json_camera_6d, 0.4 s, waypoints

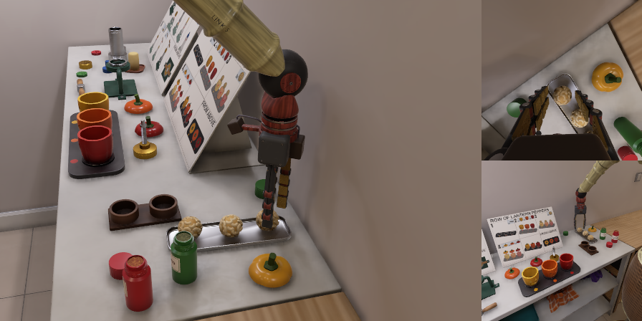R 62 93 956, -3 86 52, -28 49 -83, 60. Camera 630, 4 -85 -52
{"arm": {"position": [0.062, 0.093, 0.956], "rotation": [0.958, 0.174, -0.226, -0.283, 0.488, -0.826], "gripper": 0.060}}

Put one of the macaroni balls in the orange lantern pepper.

{"arm": {"position": [0.061, 0.098, 0.959], "rotation": [0.956, 0.180, -0.233, -0.292, 0.486, -0.824], "gripper": 0.050}}
